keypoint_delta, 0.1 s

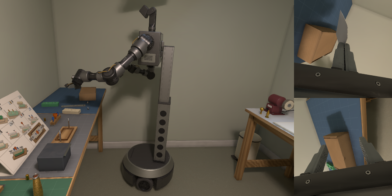R -361 417 1961, -74 67 0, 67 73 13, 67. L -594 397 1526, -42 36 83, -26 -93 27, 0. Base. Camera 596, 2 31 95, 100 -6 0

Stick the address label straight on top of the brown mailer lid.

R493501497500501499501500499 L500500500498496502501505499
